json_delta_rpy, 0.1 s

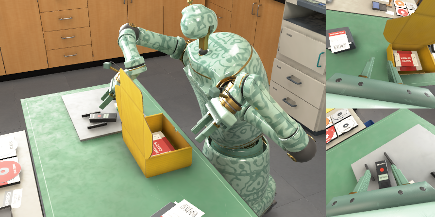R 640 -8 855, 64 -17 -75, -25 -97 0, 58. L 419 459 953, 69 -8 -72, -11 -99 1, 36. Base. Camera 801 1321 1582, -26 -83 -50, -95 30 0

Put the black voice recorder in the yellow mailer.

{"right": {"position": {"x": 6.1, "y": 0.0, "z": -16.0}, "rotation": {"roll": 0.0, "pitch": 0.0, "yaw": 0.4}}}
